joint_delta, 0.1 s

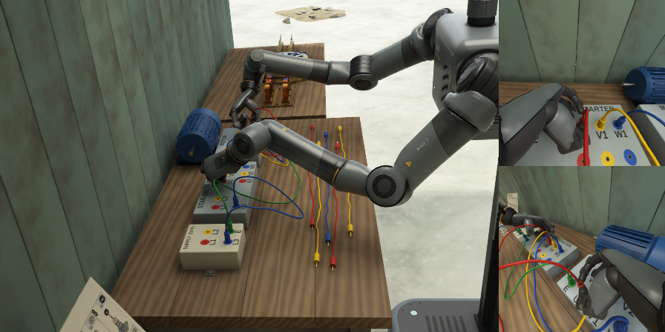R joints 44 32 -7 62 77 -87 -3, 658 -227 97, -40 52 -75, 88 46 -15, 0, tips 15 35 107, 25 57 110, 6 45 63, -14 44 56. L joints 38 14 -25 79 29 -60 61, 714 26 81, 3 -64 -77, -97 -21 14, 5, tips 17 -31 108, 25 -62 109, 6 -44 75, -13 -40 66. Torso joints 649. Base. Camera 405 1353 814, 15 -87 -47, -99 -12 -10

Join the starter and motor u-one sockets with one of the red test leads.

R515495492474500490507501t504513494i499486491m500501499r500500500 L500500500500500500500501t500500500i500500500m500500500r500500500 B500500500
